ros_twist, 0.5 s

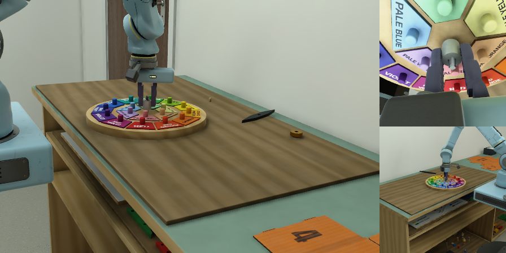R 477 148 819, 0 0 -100, 88 -48 0, 20. Base. Camera 3 -894 1126, 48 82 -31, 87 -50 4

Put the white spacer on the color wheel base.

twist: {linear: {x: 0.000, y: 0.000, z: -0.015}, angular: {x: 0.00, y: 0.00, z: 0.00}}
gripper: {position: 0.034}
cmd_vel: {linear: {x: 0.000, y: 0.000}, angular: {z: 0.000}}
